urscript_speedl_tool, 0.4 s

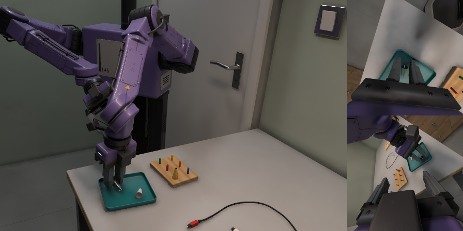R -149 393 854, 55 43 -72, -77 60 -23, 94. L -129 506 716, -10 99 11, 71 0 70, 24. Camera 527, 3 39 92, 100 -7 0

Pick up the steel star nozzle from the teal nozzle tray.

speedl(in_tool([0.000, 0.000, 0.000, 0.00, 0.00, 0.00]), a=5) # right
rq_move(0) # right
speedl(in_tool([0.001, -0.001, 0.003, 0.00, 0.00, 0.00]), a=5) # left
rq_move(189) # left
